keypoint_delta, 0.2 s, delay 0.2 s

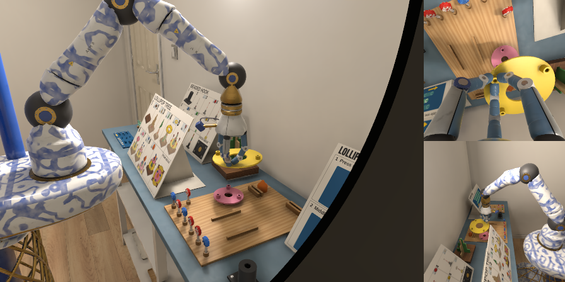R 56 378 795, 0 100 0, 34 0 94, 8, tips 0 -11 146, 10 7 147, -10 6 145. Base. Camera 1345, 0 37 93, 100 0 0

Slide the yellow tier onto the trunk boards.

R506448612491501480511499528t500530479i465475466m533482470 B500500500
